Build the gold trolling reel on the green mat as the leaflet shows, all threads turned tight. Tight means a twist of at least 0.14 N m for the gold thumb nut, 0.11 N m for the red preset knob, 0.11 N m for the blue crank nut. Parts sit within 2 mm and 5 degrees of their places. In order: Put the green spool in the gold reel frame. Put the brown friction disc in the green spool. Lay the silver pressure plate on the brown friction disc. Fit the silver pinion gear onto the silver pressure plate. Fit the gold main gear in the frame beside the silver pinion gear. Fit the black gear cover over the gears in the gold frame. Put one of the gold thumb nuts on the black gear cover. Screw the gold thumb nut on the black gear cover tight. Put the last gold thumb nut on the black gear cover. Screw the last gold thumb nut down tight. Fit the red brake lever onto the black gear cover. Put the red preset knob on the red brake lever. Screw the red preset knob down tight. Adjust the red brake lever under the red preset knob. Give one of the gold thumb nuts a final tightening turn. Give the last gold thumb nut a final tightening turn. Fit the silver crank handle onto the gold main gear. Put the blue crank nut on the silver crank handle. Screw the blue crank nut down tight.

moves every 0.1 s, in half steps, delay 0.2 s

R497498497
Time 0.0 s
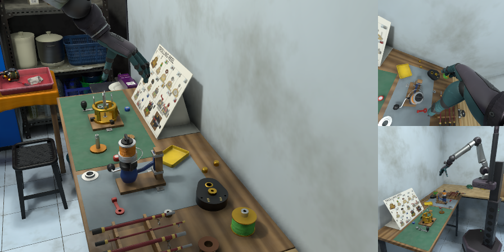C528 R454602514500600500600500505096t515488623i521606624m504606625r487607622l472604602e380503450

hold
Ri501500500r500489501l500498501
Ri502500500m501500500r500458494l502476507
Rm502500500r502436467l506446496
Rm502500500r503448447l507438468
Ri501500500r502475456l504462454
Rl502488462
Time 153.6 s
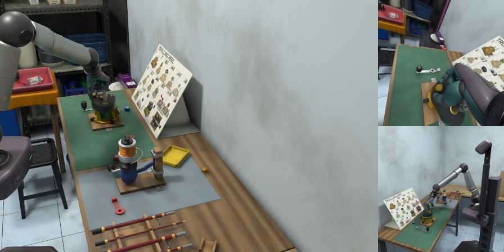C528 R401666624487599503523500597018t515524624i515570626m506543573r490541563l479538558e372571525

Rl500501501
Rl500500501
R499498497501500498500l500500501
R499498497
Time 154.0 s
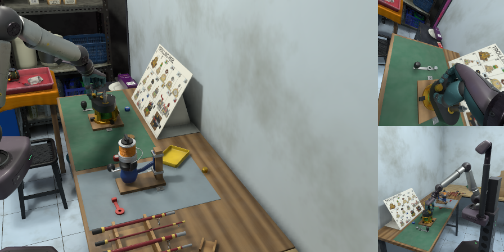C528 R400666624500600500523500597018t515524624i515570626m506544574r490541566l479539559e367570526

hold
Rt500505500i500494500
hold
Rt500505500i500494500
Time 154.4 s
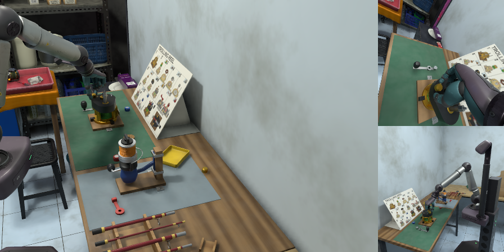C528 R401666624500600501523499597018t515524624i515570626m506544574r490541566l479539559e367569526

Rt500504500i501494500
Rt500504500i501494500
Rt500504500i500498500
Rt500504500
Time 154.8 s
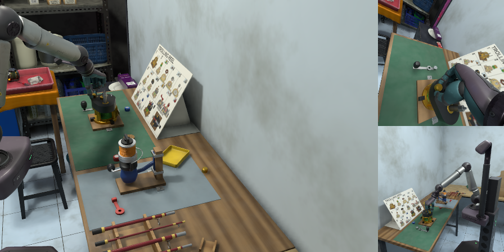C528 R401666624500600501523499597009t515530624i515563626m506544574r490541566l479539559e367569526

Rt500503499i501493498
Rt500506498i501488497m500500498r500500498l500501498
Rt501510496i503484495m500500497r500500497l501500497
Rm500500497l501501497
Rt501511497i502486496m500500497r500500497l501501497
Rm500500497r500500497
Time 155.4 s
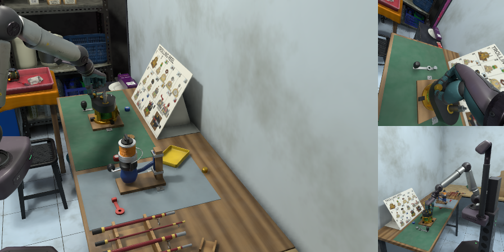C528 R401666624500600501523499597006t515532624i516561626m506544572r490541564l479539557e367569526

Rm500500497l500500498
Rm500500497r500500497l500500498
hold
Rm500500497r500501497l500501498
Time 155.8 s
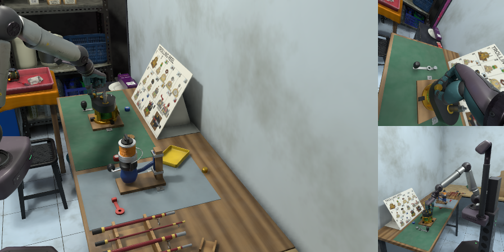C528 R401666624500600501523499597006t515532624i515561626m506544568r490541560l479540554e367569526

hold
hold
Rm500500497r499501498l500501499
hold
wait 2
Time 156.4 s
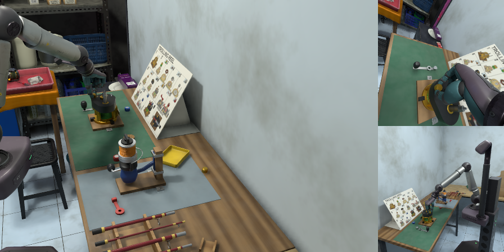C528 R401666624500600501523499597006t515532624i515561626m506544563r490542556l478542551e367569526

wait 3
Rt501509497i502491497m500500501r500500501l500500501
Rt500498500i500502500m500500502r500499502
Rt499495500i500505500m500500503l500499502
Rt495496500i504503500r500499502l501499502
Rt490499500i509500500m500500502r500500502
Rt487504500i512496500m500500502r500500502l501500502
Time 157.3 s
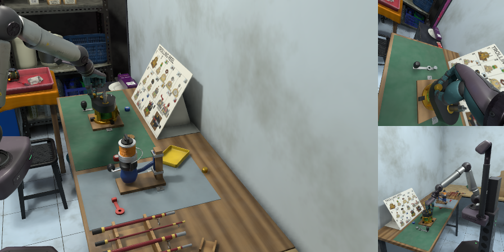C528 R401666624500600501523499597010t515529624i516565626m506544565r490541558l478541553e367569526

Rt489506500i510494500
Rt497508500i504492499m500500502r500500501
Rt505511499i497489498r500500501l500500501
Rt510513498i494487496
